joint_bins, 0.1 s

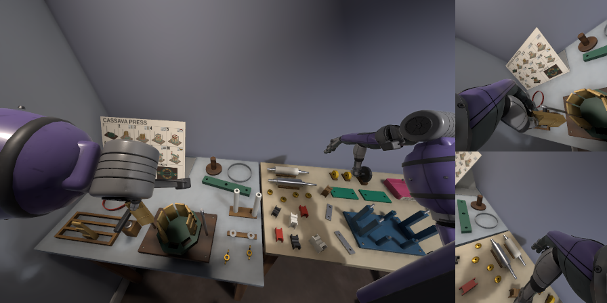R joints 15 48 40 105 58 -90 -13, 387 -512 239, 0 0 -100, 100 0 0, 96, tips 15 -12 123, 21 106 124, 4 106 125, -13 107 122. L joints 125 33 -111 133 62 -102 101, 402 137 268, -6 37 -93, -99 -16 0, 6, tips 15 -36 125, 24 -55 125, 6 -57 125, -10 -40 65. Torso joints 485. Base. Camera 139 -24 606, 73 -22 -65, -29 -96 0

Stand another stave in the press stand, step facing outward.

128 128 128 128 128 128 128 255 128 128 128 128 128 128 128 128 128 128 128 128 132 104 120 119 142 133 151 7 128 128 128 128 128 128 128 128 128 128 128 128 128 128 128 128
